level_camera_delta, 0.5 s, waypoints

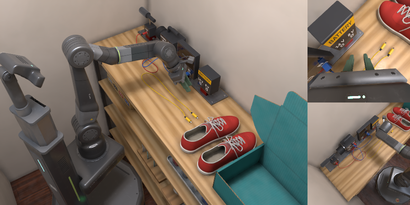R 128 1028 1053, 48 87 -9, -19 1 -98, 30. Camera 1110, -2 73 68, 100 3 0

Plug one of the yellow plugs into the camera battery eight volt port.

R514523414498564499500
